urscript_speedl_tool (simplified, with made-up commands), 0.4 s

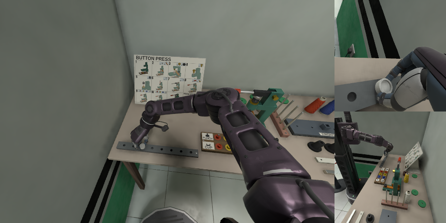R -118 570 298, 0 100 0, -78 0 -62, 11, tips 13 22 104, 13 55 105, 5 37 58, -8 34 52, -17 33 48. Base. Camera 602, 0 75 67, 100 0 0

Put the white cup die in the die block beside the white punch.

speedl(in_tool([0.000, 0.000, -0.060, 0.00, 0.00, 0.00]), a=5)
rq_move(255)
set_thumb([0.000, 0.000, 0.000])
set_index([0.000, 0.000, 0.000])
set_middle([0.000, 0.000, -0.008])
set_ring([0.000, 0.000, -0.005])
set_little([-0.001, 0.000, -0.005])
set_base([0.000, 0.000, 0.000])
